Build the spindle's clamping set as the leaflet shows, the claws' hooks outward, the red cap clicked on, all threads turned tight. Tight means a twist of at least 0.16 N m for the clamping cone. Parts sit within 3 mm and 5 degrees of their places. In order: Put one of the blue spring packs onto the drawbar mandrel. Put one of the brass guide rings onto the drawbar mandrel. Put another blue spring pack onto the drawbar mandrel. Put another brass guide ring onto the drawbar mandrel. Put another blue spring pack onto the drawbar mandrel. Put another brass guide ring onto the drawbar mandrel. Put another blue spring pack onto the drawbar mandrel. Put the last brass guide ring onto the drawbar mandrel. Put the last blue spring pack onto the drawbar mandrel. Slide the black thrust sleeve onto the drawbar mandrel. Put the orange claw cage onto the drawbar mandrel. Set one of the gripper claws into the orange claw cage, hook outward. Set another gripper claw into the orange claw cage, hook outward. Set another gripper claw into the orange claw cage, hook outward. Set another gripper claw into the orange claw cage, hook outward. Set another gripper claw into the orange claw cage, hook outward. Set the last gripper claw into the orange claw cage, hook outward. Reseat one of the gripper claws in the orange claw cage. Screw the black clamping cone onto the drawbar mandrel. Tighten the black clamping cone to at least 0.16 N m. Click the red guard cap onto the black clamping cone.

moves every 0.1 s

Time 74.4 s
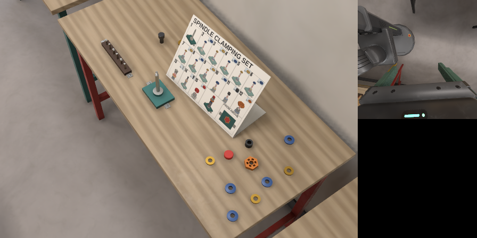C556 R369755333500600500423500564110e444684281

R501500500
B501502500
B504506498
B508511496
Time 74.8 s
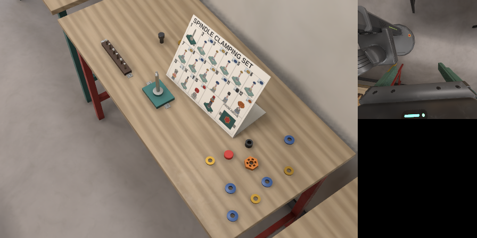C556 R369755334500600500424500565110e444684282

B513517495
B517523493
B521528491
B524532490
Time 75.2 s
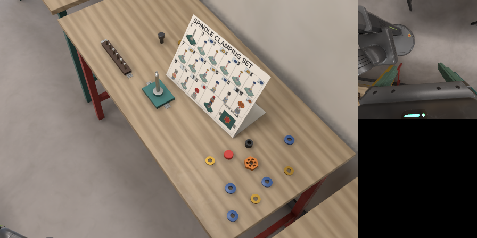C556 R367755349500600500425500566110e442684293

B528537489
B531541487
B534545485
B536548484
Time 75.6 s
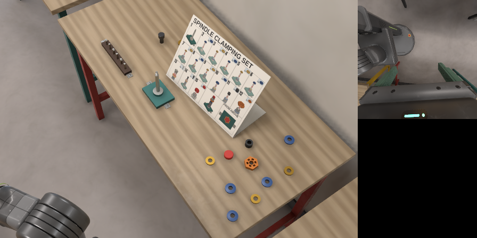C556 R365755373500600500428500569110e438684313

B539551484
B541554483
B542556482
B543557482
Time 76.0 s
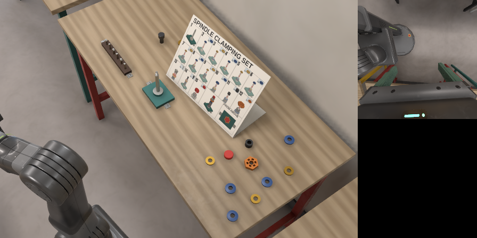C556 R364755405500600500432500573110e433684341

B544557482
B544558482
B544558481
B543557482
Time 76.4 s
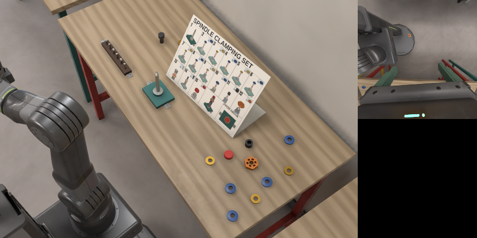C556 R365755440500600500436500577110e430684371

B542555482
B540553483
B538551484
B536548485
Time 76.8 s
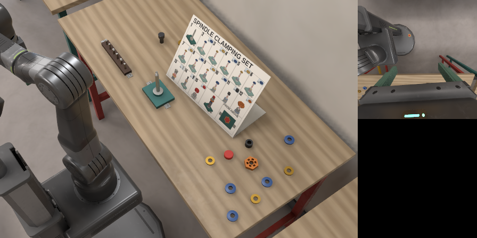C556 R367755470500600500440500580110e429684400

B534545486
B531541487
B527536488
B524531490
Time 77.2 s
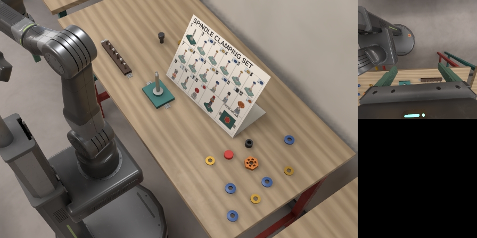C556 R370756494500600500443500582110e429684421

B520527492
B516522493
B512517494
B508511496
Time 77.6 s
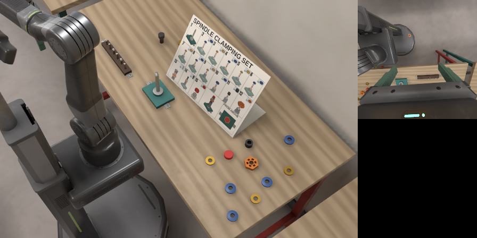C556 R372755505500600500444500583110e430684433

B504505499
hold
hold
hold
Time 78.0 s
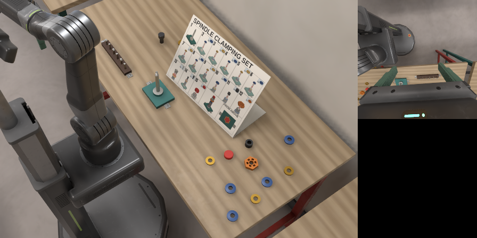C556 R372755506500600500444500583110e430684435

hold
hold
hold
R513498497
R526496494499499501500
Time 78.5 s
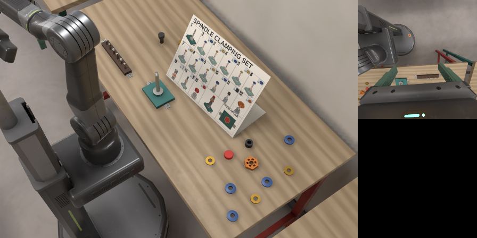C556 R374755506500600500444500583110e431684434

R539499489498498503500
R547505486497497504500
R550510483497497505500
R548514481496497505500
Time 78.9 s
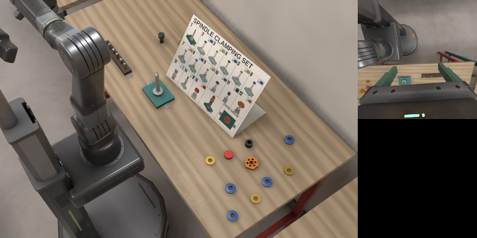C556 R392757500494600496441500581110e438686421

R546517479496496505500
R545519478496496505500
R545520476495497505500
R544521475495497505500
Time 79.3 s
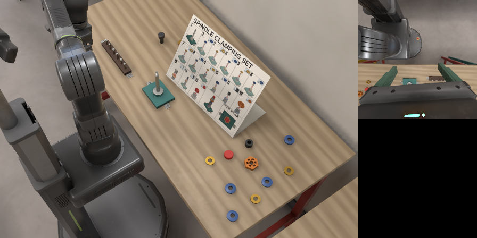C556 R412765490486598489437499578110e435689407

R543522474495497505500
R542522473495498505500
R541522472495498504500
R540521472495498503500
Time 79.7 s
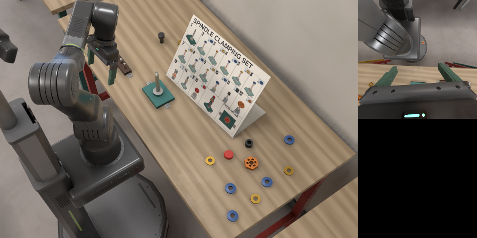C556 R429774478478596482435499576110e420690403

R529515480496499502500
R514507491
hold
hold
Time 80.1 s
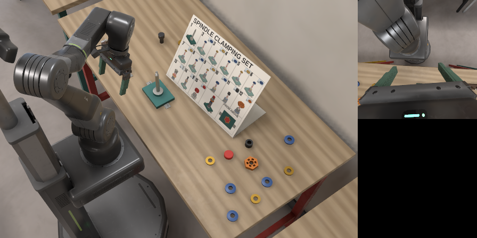C556 R437778473476595479434500575110e414689407

hold
hold
hold
R501500501
hold
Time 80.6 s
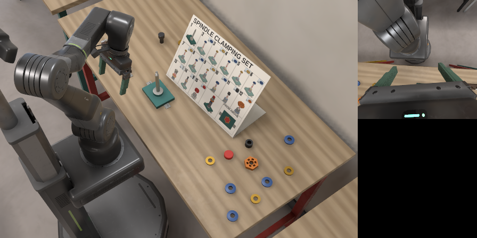C556 R437778473476595479434500575110e414689407

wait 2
R501499500500500500460
R501499500500500500460
R500500500500500500460
hold
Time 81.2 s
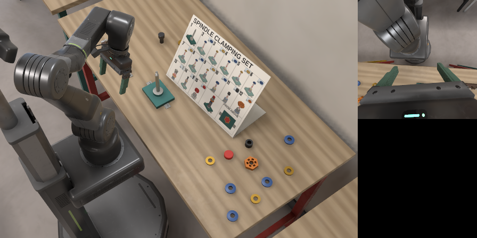C556 R437778473476595479434500575094e414689407

R500500501500500500464
hold
hold
R501500500
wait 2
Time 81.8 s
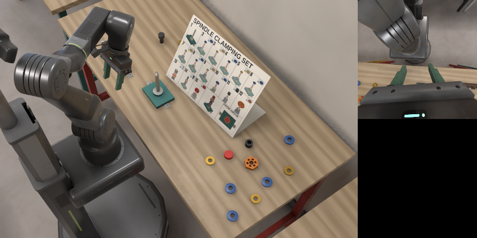C556 R437778473477595479434500575058e414689407

hold
R503501508499500502500
R507502515498500503500
R514505513498501503500
R521508504498501503500
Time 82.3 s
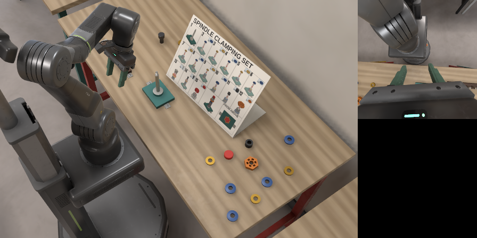C556 R440779477473594477434500575058e415686417

R530512491498502503500
R537516481497502502500
R540517473497502502500
R540517469498502502500
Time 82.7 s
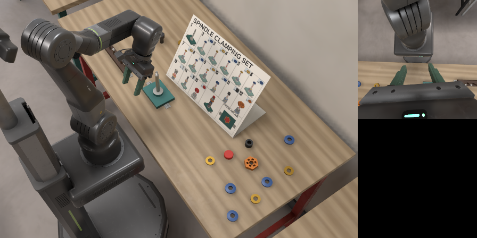C556 R455785470468591475437499577058e416684431

R539517466498502501500
R538516464498502501500
R537516464498501501500
R536517464498501501500
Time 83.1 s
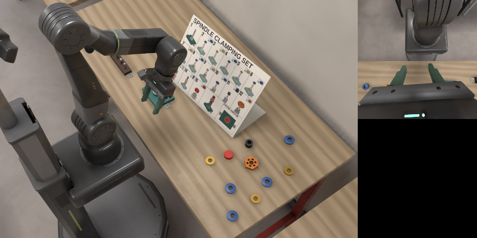C556 R471793455464590474439499579058e425683443

R536517464498502500500
R536516463499502500500
R535516463499501501500
R535516463498501501500
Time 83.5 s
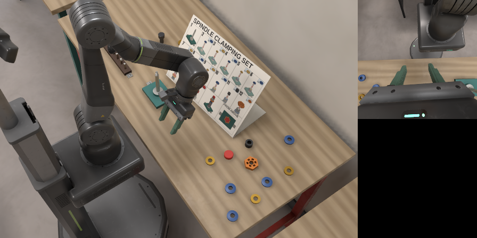C556 R486800439462589474442498581058e442685448

R535516463498502500500
R535516462498502500500
R534517462
R534517463499501500500
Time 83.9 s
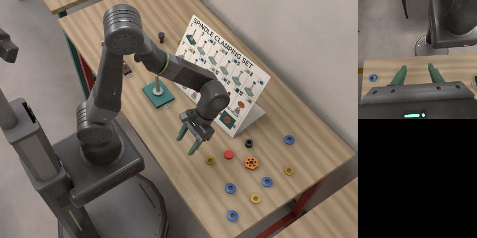C556 R501807423459588474444499583058e461690446

R534517463499502500500
R534517463498502500500
R534517463498502500500
R534517464499501501500
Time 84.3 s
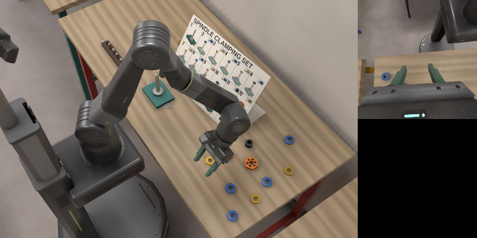C556 R516815407457587474447499585058e479699439

R534518464499501501500
R534519464499502500500
R533520465
R532520467499501500500
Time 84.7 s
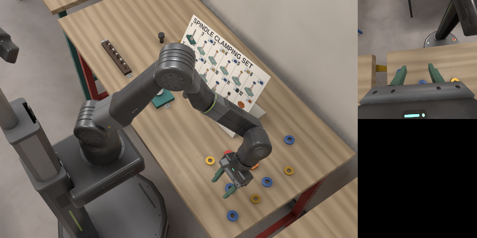C556 R531824391455586475449499586058e494711431

R527519472
R521518479
R513515487499500499500
R507511493
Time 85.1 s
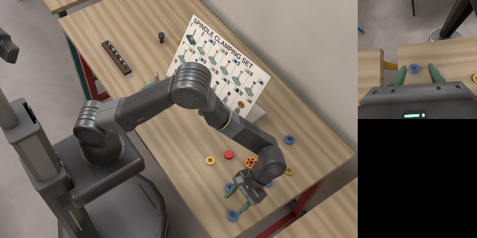C556 R540832381455585474450499586058e503721425

R503506497
hold
hold
hold
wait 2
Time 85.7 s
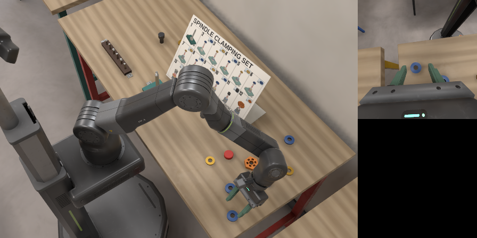C556 R541833380455586474450500586058e505723424

hold
R497498500
hold
hold
hold
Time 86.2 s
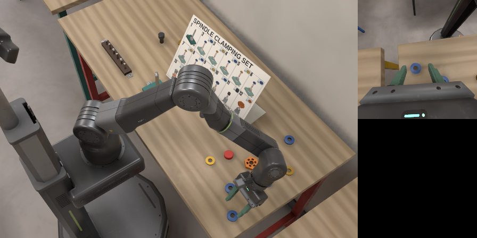C556 R541833380455586474450500586058e504722424

R497509497
R496518493
R496524493500501500500
R497524496
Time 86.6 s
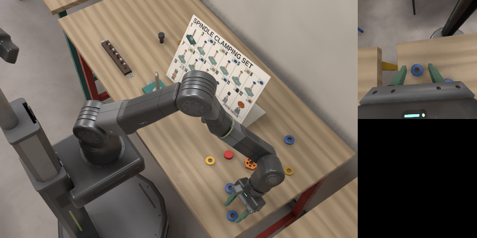C556 R540841378455585474450500587058e507726422

R498519498
R498513499
hold
hold
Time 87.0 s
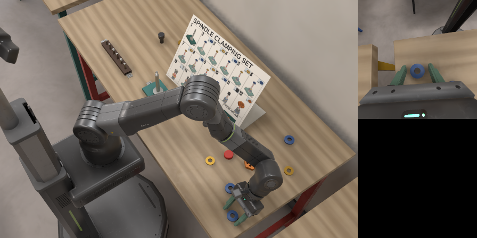C556 R540846377455585474450500587058e509730421

R499499501
hold
hold
hold
R499499500500500500476
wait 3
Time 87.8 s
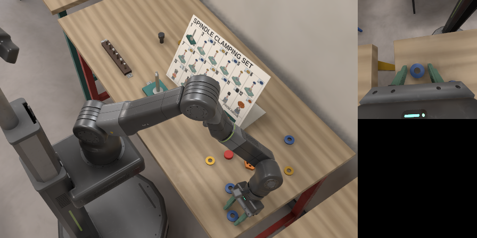C556 R540846377455585474450500587044e509730421

hold
hold
hold
R499499500500500500494
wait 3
R494495511
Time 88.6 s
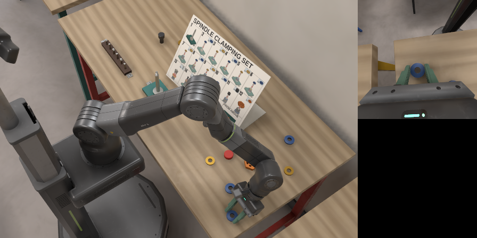C556 R540846377455585474450500587038e510730421

R489491523
R485486535500499499500
R481483542
R478482546
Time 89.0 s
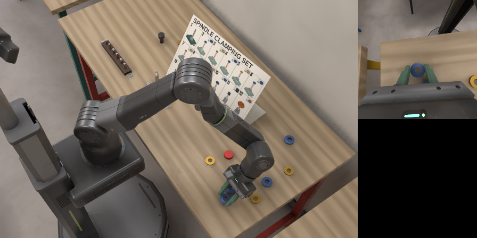C556 R533840393456586474449500586038e505721430

R477483546500499501500
R477483546
R476483546500499501500
R475483546500499501500
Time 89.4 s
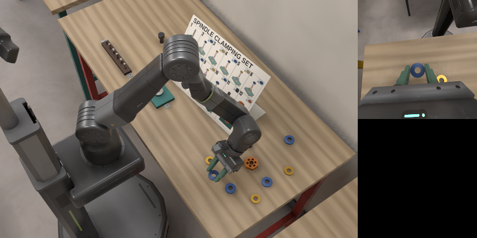C556 R523833413455585472448500585038e496712442

R475483546500499501500
R475483546500499501500
R475483546499499502500
R474483546499499502500
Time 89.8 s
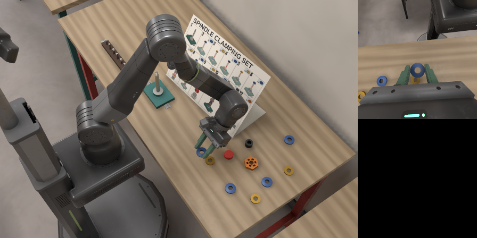C556 R513826433454584470446501584038e486704454

R474484546
R474484545500500501500
R474483545500500501500
R474483545500500501500
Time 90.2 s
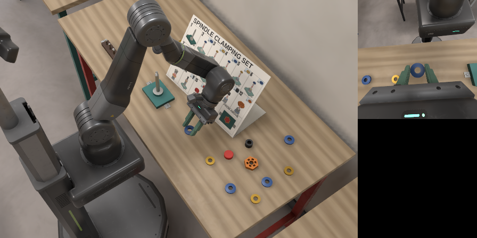C556 R502819453454583469445501584038e474699463

R474484545
R474484546
R474484546
R474485546501502500500
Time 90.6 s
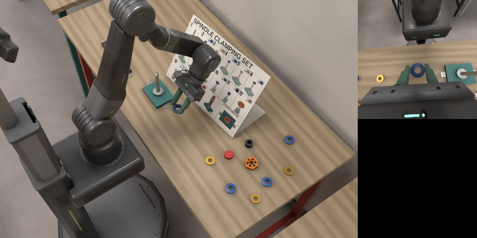C556 R491813473454583469445501584038e463695469

R473485546
R474486546501502500500
R475487547502502499500
R475489547502503499500
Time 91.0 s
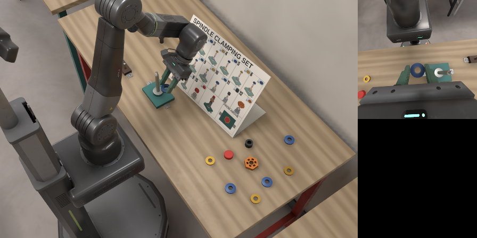C556 R480807493454584471447500585038e453692473

R476490547502503498500
R480494542
R484497535501501499500
R490501525501501500500
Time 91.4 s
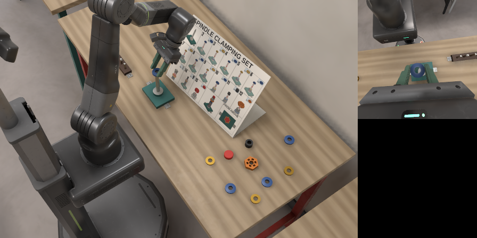C556 R472805509456585473449501586038e448693478

R494502516501501500500
R498501508
hold
hold
hold
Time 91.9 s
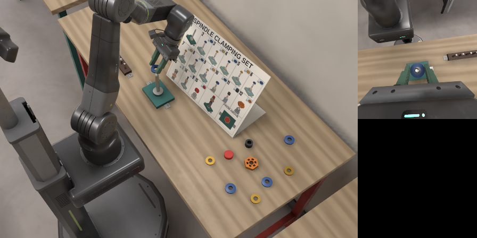C556 R471806513455585474450500587038e448694480

hold
hold
hold
R500500497
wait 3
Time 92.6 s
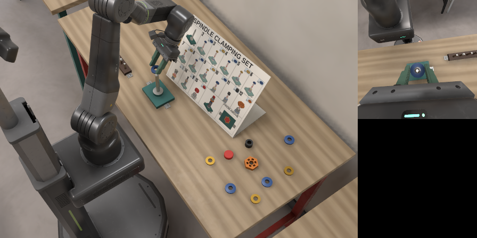C556 R471806512455585474450500587038e448693480

R500505498
R501510497
R501513498
R500514499
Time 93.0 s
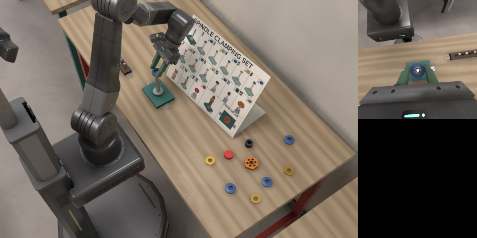C556 R472811512455585474450500587038e449695482

R500515499
R500517499
R500524499
R499531499
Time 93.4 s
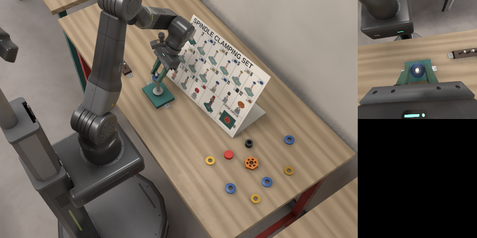C556 R472820512455585474450500587038e453698487

R499535499
R499536498
R499530498
R499523498
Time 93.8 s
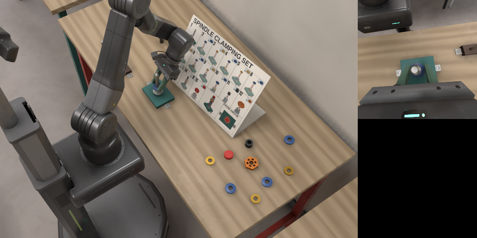C556 R472834512455586474450500587038e458705495

R499516498
R499511498500500500516
hold
hold
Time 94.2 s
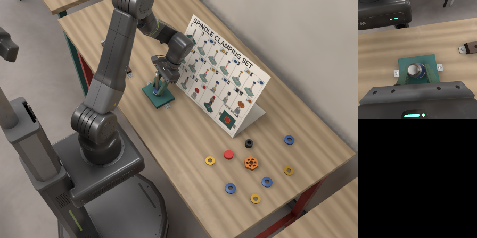C556 R472839512455586475450500587038e460708498

R499499498
hold
R500499499
hold
